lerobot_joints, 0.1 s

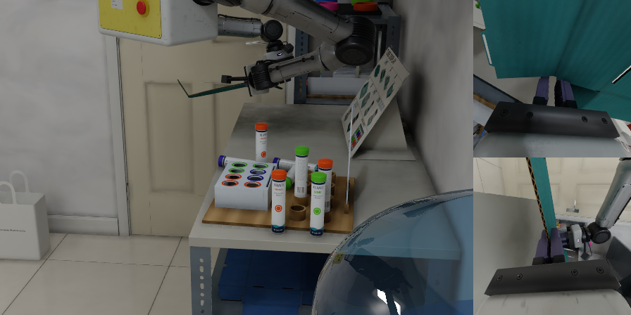R joints 63 31 -115 117 -37 -39 3, 398 32 1047, 51 80 -31, 5 34 94, 2. L joints 59 19 -70 61 78 -70 -89, 629 90 1008, 1 -37 -93, -83 51 -21, 14. Torso joints 540. Base. Camera -1097 -1389 1528, 67 66 -34, 70 -71 0
{"right_j1.pos": 63.2, "right_j2.pos": 31.1, "right_j3.pos": -115.4, "right_j4.pos": 116.9, "right_j5.pos": -37.3, "right_j6.pos": -39.0, "right_j7.pos": 2.7, "right_grip.pos": 3, "left_j1.pos": 59.4, "left_j2.pos": 19.4, "left_j3.pos": -70.3, "left_j4.pos": 61.0, "left_j5.pos": 78.4, "left_j6.pos": -69.7, "left_j7.pos": -89.3, "left_grip.pos": 15, "t1.pos": 540.3, "forward.pos": 0.0, "left.pos": 0.0, "turn_left.pos": 0.0}

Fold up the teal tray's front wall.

{"right_j1.pos": 63.1, "right_j2.pos": 31.5, "right_j3.pos": -115.6, "right_j4.pos": 117.6, "right_j5.pos": -37.4, "right_j6.pos": -39.3, "right_j7.pos": 2.6, "right_grip.pos": 0, "left_j1.pos": 59.7, "left_j2.pos": 19.3, "left_j3.pos": -70.6, "left_j4.pos": 60.5, "left_j5.pos": 78.2, "left_j6.pos": -69.6, "left_j7.pos": -93.2, "left_grip.pos": 14, "t1.pos": 540.3, "forward.pos": 0.0, "left.pos": 0.0, "turn_left.pos": 0.0}
